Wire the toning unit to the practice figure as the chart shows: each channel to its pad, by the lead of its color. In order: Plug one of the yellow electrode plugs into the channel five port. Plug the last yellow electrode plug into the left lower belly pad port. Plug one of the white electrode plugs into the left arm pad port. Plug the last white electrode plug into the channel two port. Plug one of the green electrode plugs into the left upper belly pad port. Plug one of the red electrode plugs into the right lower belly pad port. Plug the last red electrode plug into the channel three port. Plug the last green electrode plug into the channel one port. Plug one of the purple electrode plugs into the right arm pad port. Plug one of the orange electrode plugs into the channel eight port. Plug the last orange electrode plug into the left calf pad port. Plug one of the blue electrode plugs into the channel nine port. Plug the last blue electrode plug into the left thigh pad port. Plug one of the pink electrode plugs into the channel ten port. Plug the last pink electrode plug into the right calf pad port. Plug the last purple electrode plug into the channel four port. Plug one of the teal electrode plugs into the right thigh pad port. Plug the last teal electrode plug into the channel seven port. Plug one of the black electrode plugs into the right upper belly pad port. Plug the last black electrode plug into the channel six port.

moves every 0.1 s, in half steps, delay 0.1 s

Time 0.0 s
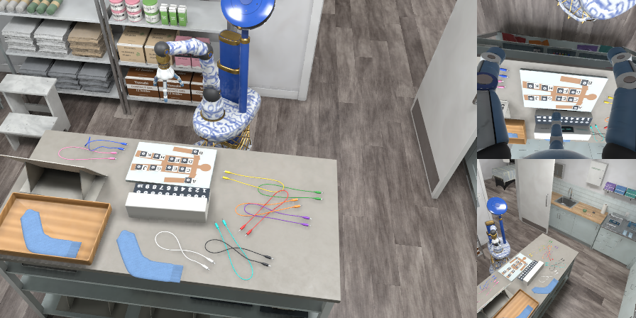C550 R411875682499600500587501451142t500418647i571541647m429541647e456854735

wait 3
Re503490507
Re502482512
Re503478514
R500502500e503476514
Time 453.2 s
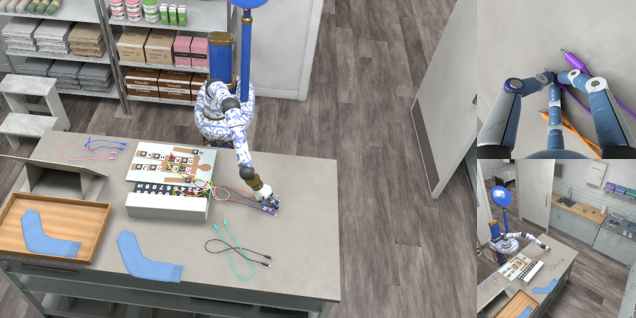C550 R553946548556581480424559526010t500486647i512504645m488504646e496856627

Rt500507497i493500498m507500498
hold
hold
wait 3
R500510502500500496500
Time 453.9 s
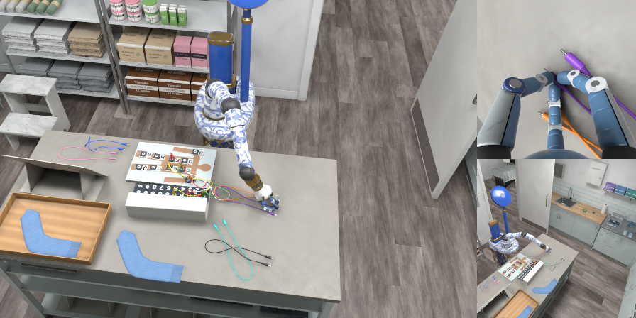C550 R553946548556581480424559526008t500487647i511503645m488503645e496856627

R500506502497500490500
R500506500497500486500
R498506500497500486500t500508496i492499497m508499497
R498506502497500486500
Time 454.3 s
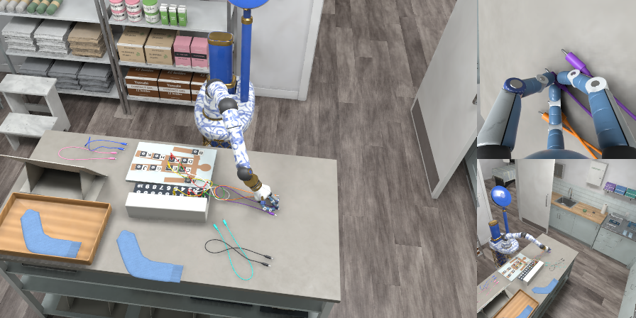C550 R553946548562575478429566525007t500489646i511504645m488504645e490856626

R498506502495500486500t500505498i491498496m510498496
R498506500495500486500i489498495m511497495
R498506500497500486500t500504498i488497494m512497494
Rt500505498i487497494m513497494
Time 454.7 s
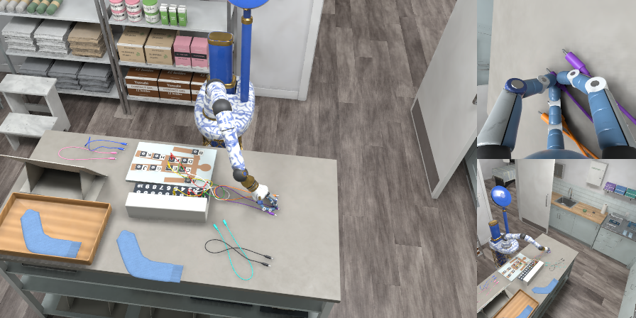C550 R552946548569568476436573522005t500491645i511503645m489503645e483857624

R500504500t500506497i486497493m514497493
R502494500t500507497i485497493m516497492
R500484500t500507496i484496491m517496491
R500478502t500507496i486495492m515495492
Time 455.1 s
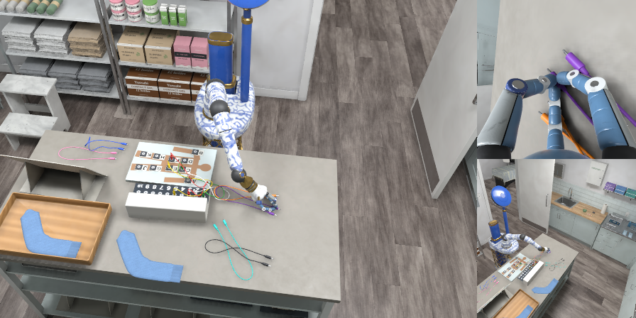C550 R553945548571566476437575522001t500494644i510503645m490502645e483856624

R500476502t500507496i485494491m516494491
R500484500t500508495i484494490m517494490
Rt500509495i483493489m517493489
Rt500509494i482493488m518493488
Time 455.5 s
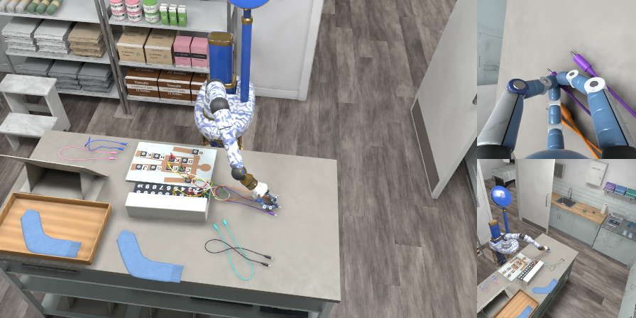C550 R553941548571566476437575522001t500495643i510502645m490502645e483854625

Rt500510494i481492488m519492488
R502498500i480492487m520492487
R522492496t500511493i479491486m521492486
R545488490500500504500i478491485m522491485
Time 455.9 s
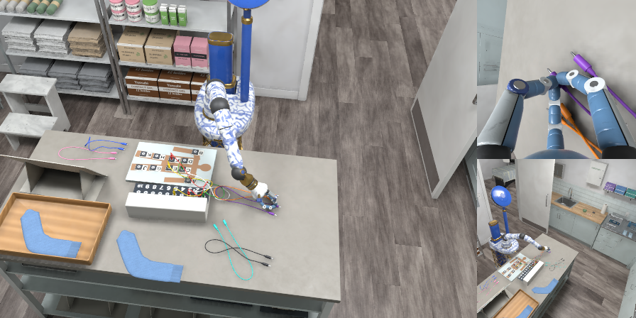C550 R553941548571566476437575522001t500495643i510502645m490502645e484854625

R559494489501500506500t500512492i477490484m523491484
R559502489501498506500t500513491i476490483m524490483
R544514492501500506500i475489482m525490482
R526524496t500514491i475489481m526489481
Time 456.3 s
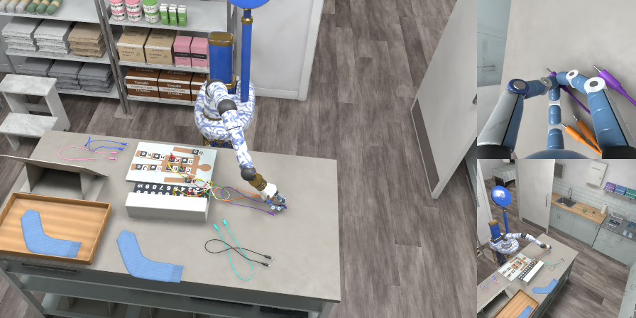C550 R565940546568569477434572522000t500496643i510502645m490502645e495859626

R512522499500500500500t500514490i474489480m526489480
R504514500500500500500
R500508500t500508495i481493487m519493487
Rt500494501i496501497m504501497
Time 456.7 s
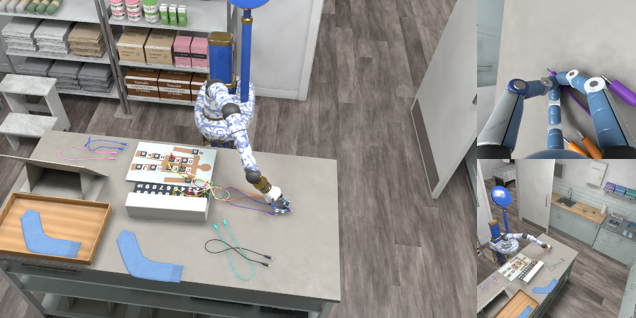C550 R568945545567570477433571522000t500496642i510502644m490502645e497862625

Rt500484504i507508502m493508502
Rt500485504i509509503m491509503
Ri510509503m490509503
Ri505504501m495504501
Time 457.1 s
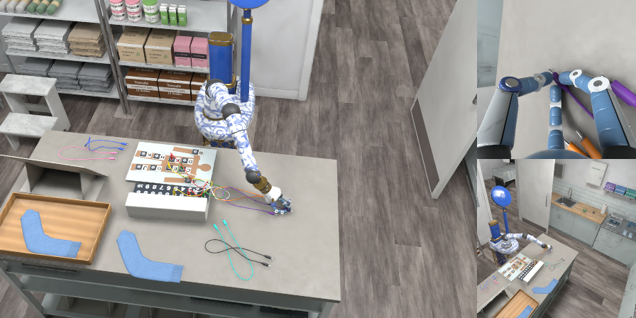C550 R568945545567570477433571522020t500481646i515508646m484509646e497862625

hold
Ri502502501
R500498500m499502501
R500496500
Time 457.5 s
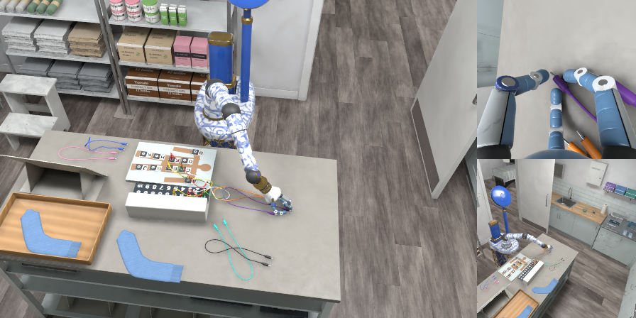C550 R568944545567570477433571522025t500479647i518510646m482510646e497862625

R500496500i502502501
R500494500i500501500m501500500
R500486500i499500500m500499500
R498476504t500501500m501499500
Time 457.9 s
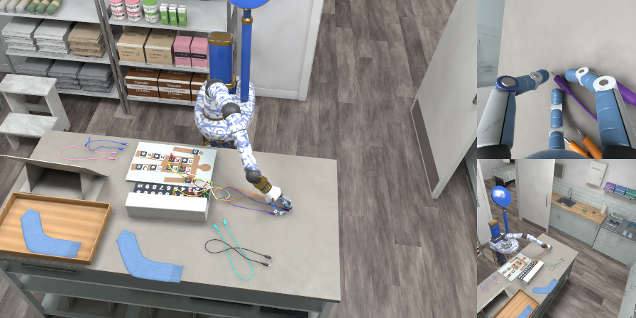C550 R568943545567570477433571522027t500479647i519512647m482511647e497861625

R488460523i498498500
R479446540
R474450548
R476466546
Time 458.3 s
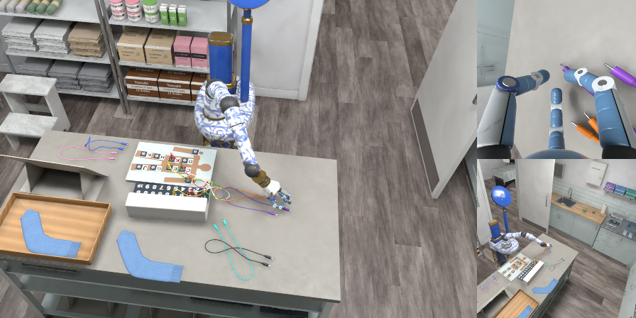C550 R565934551567570476434571522024t500480647i517510647m482510647e492848630

R487484531
hold
hold
hold
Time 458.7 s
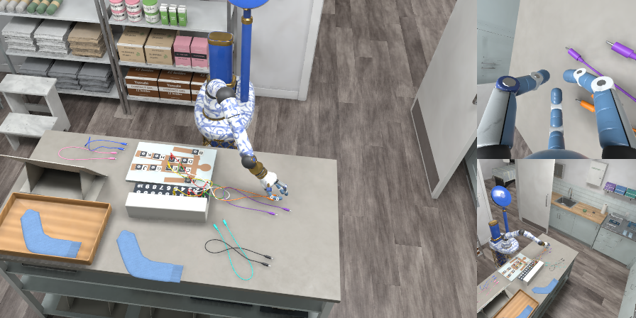C550 R562931556567570477434571522024t500480647i517510647m482510647e490844633

R510514475502498500500
R518530450
R518540450500498502500
R513540467500498500500
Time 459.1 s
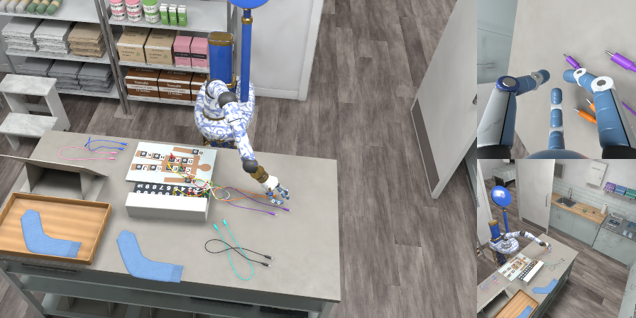C550 R565936550567571479433571522024t500480647i517510647m482510647e495854628

R506536481
R501532492498500500500
R500526498
R500520500
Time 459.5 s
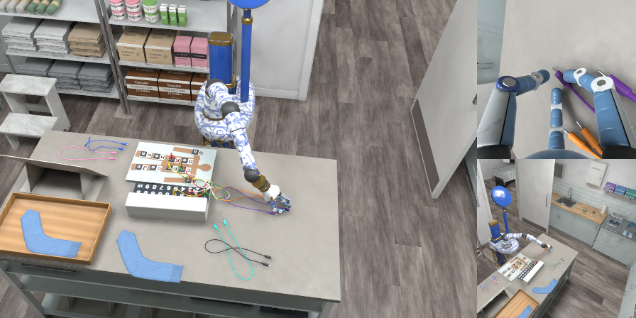C550 R566943546567571479432570521024t500480647i517510647m482510647e496861625

R500512500
hold
Ri501502500
Ri501503500
Rt500503500i498501501m503501501
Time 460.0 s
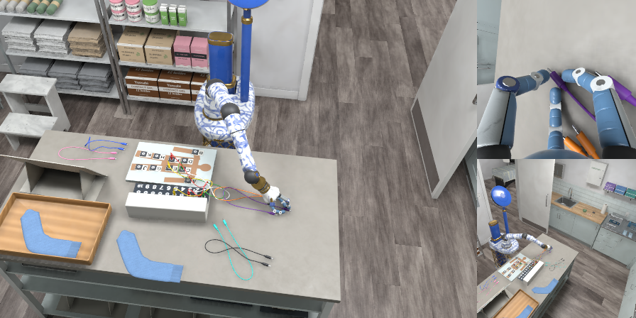C550 R566945546567571479433571521022t500480647i517508646m483508646e495862625

R500506500t500505500i496500501m505499501
R500508500t500505500m505499500
R500508502t500505500i495499500m505499500
R502508502t500505500i496500501m505499500
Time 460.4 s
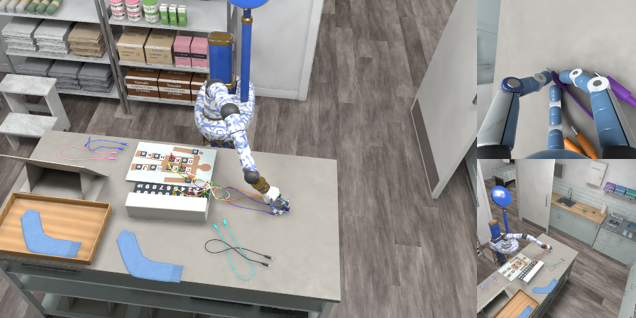C550 R566945546567571479433571521011t500486647i513504646m487505646e495862624

R502508500t500501499i499502500m502502500
R502508500t500506497i492499496m509498496
Rt500514491i481493488m520492487
R500508500t500522486i472488479m529487478
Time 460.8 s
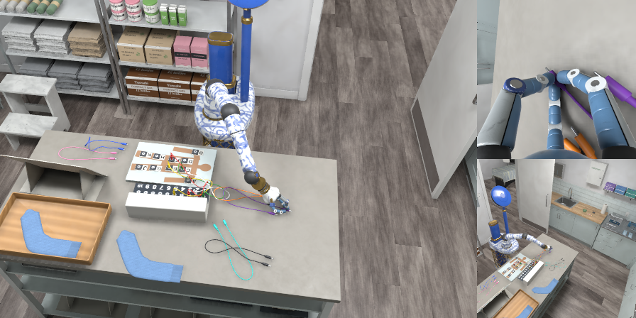C550 R566946546567571479433571521005t500490645i511502645m489502645e495863624

Ri472488479m529488478
Rt500519488
hold
R500506500
R500496500
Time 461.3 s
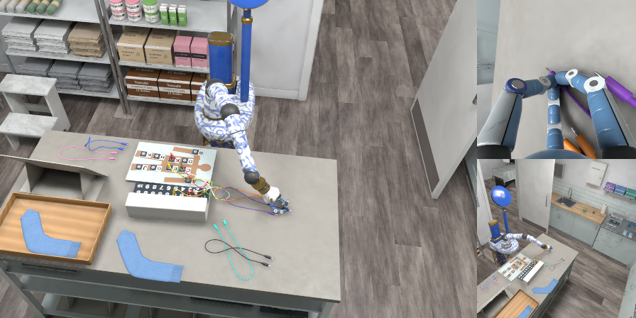C550 R566946546568570479433571521001t500493643i510501644m491500644e495863624

R500484500
R500474500
R500472502t500516489m527488478
R500484500
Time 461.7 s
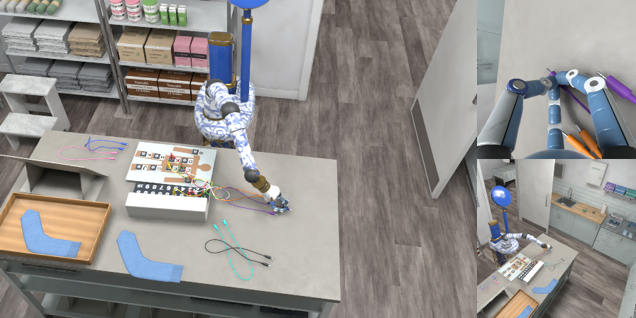C550 R566941546567571479433571521000t500495643i510501644m491501645e495860626

R500494500
hold
hold
R498470500
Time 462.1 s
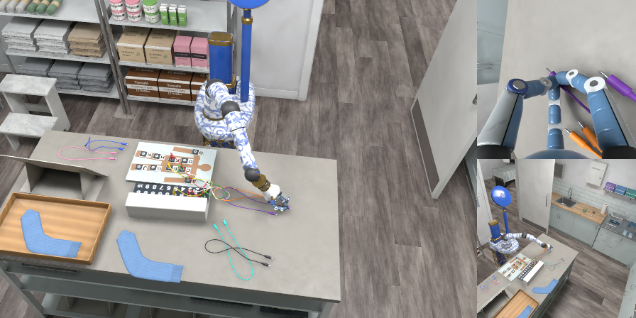C550 R566941546567571479432571521000t500495643i510501644m491501645e496859626

R492438503
R477416512500502500500
R461408519502504500500
R448406526502506500500
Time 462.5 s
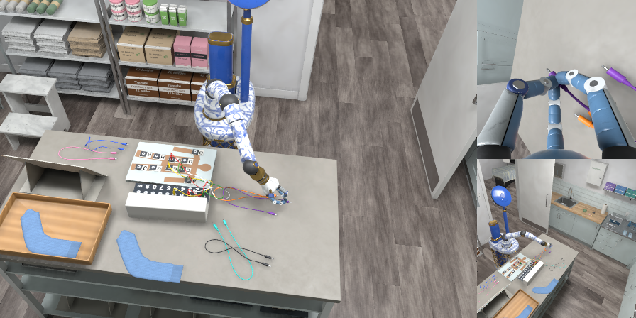C550 R561924548567571477433571523000t500495643i510501644m491501645e492847631

R439412533500508500500
R433418538500508498500
R427424538500510498500
R423428539499512494500
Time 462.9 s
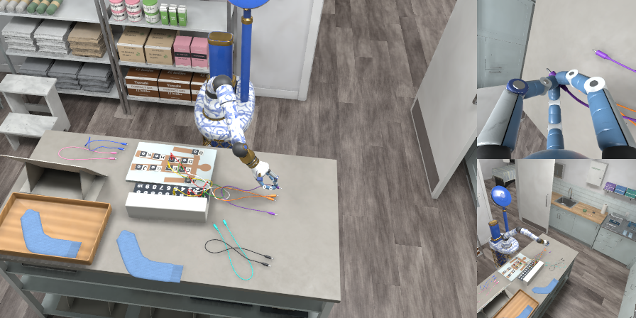C550 R547906556566569472436572527000t500495643i510501644m491501645e483829644

R421428541497514492500
R421428541495514490500
R423428541495516488500
R423428539495518486500
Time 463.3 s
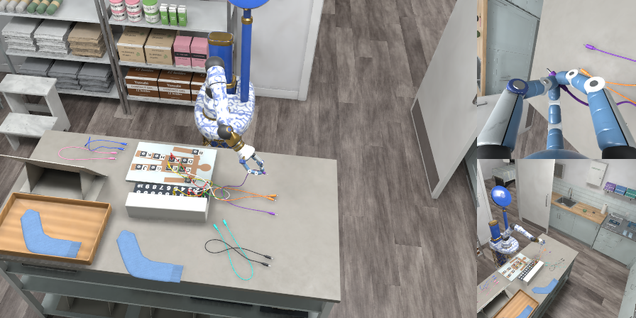C550 R529889565568563461446578531000t500495643i510501644m491501645e474816662

R423426537493518487500
R423424535491518487500
R425424534491520485500
R426422532489520485500
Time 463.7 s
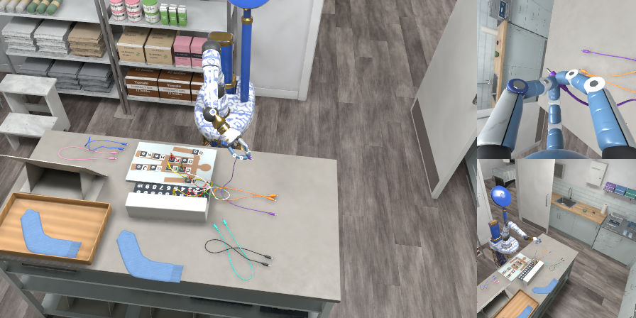C550 R513872573567552447460586532000t500495643i510501644m491501645e471808681

R428420530487520485500
R432418530487520485500
R434414528485518485500
R442410525485518485500
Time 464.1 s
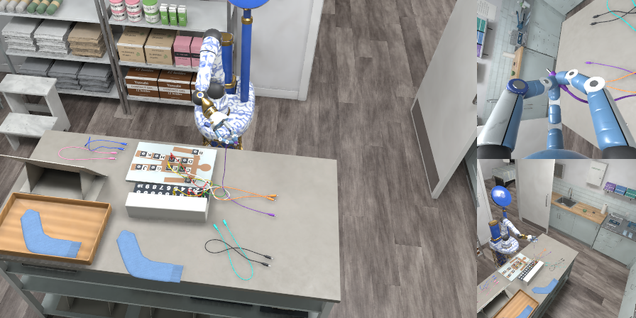C550 R497854579563538432474593527000t500495643i510501644m491501645e472806698

R450406522485516485500
R457400520483514485500
R465398517483514487500
R475394514483510487500
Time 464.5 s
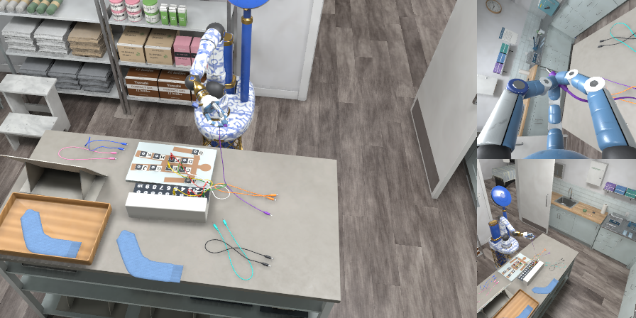C550 R488831584557522421487598518000t500495643i510501644m491501645e475806710

R485400511485506489500
R490440505492502495500
R496480502
R500498500498500498500
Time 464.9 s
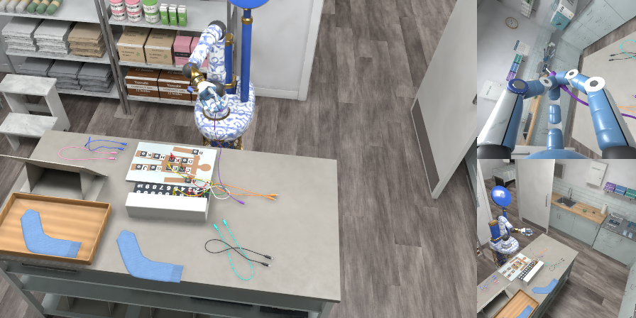C550 R485817585556514418492599512000t500495643i510501644m491501645e476807713

hold
hold
hold
hold
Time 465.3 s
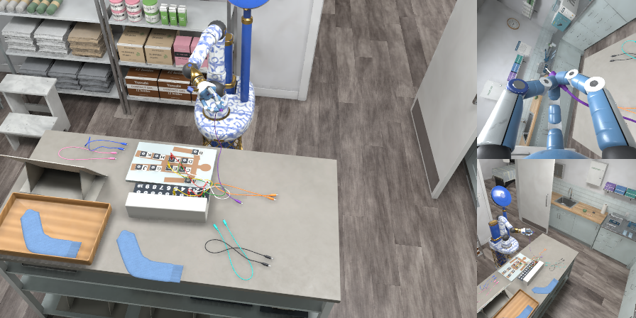C550 R485817586556513418493599511000t500495643i510501644m491501645e476807713

hold
hold
hold
hold
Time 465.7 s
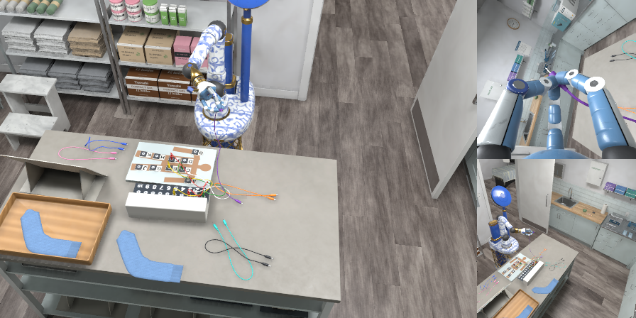C550 R485817586556513418493599511000t500495643i510501644m491501645e476807713

hold
R496452504494500497500
R495404508487500493500
R495390508487500491500
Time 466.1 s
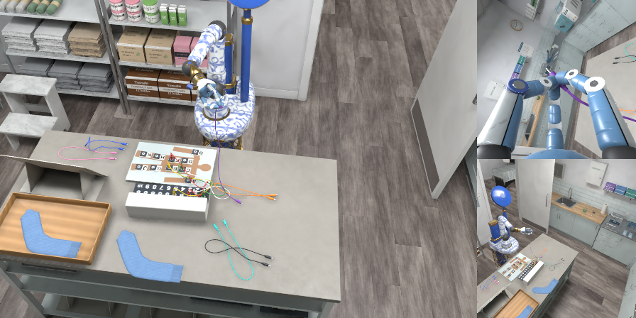C550 R485807586556508418495600506000t500495643i510501644m491501645e476807714

R497390506487500491500
R498390504489500491500
R500388504489500493500
R502388504489500493500
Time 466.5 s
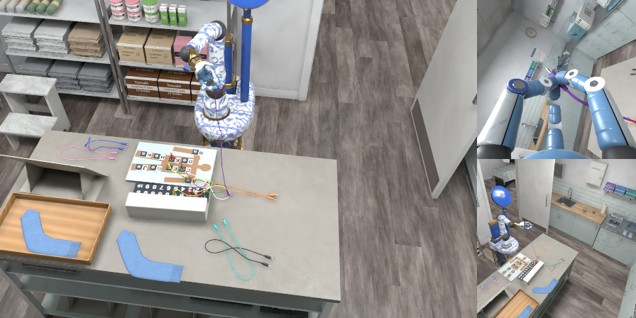C550 R484782588556499417501600499000t500495643i510501644m491501645e475807712

R502390504491500493500
R502396502492500495500
R502410502494500497500
R502448502496500496500
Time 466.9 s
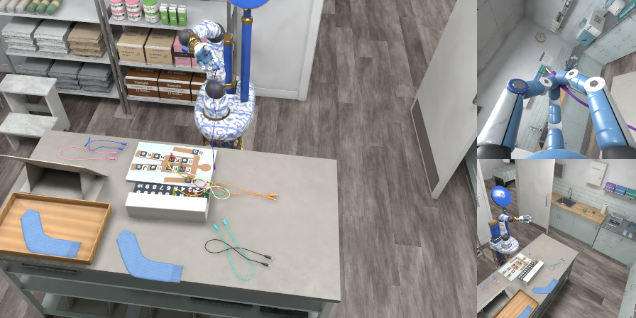C550 R485759588556493418504600494000t500495643i510501644m491501645e473806705

R502482500
R500496500
hold
hold
